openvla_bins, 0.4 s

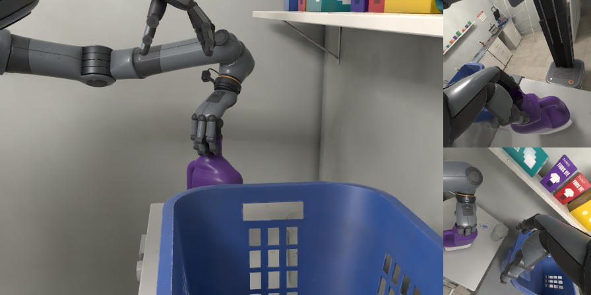R -85 -186 963, 1 97 26, 100 -3 8, 96, tips 17 -13 122, 29 106 124, 6 107 125, -18 107 121. L -33 0 1204, 1 97 25, 54 -22 81, 41, tips 17 -6 124, 25 -63 125, 6 -64 126, -13 -55 121. Camera 1428, -1 -97 -26

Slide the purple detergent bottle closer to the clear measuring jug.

128 128 128 128 128 128 255 128 128 128 128 128 128 128 128 128 128 128 128 127 137 130 128 132 129 116 124 167 136 130 105 138 128 112 135 128 126 128
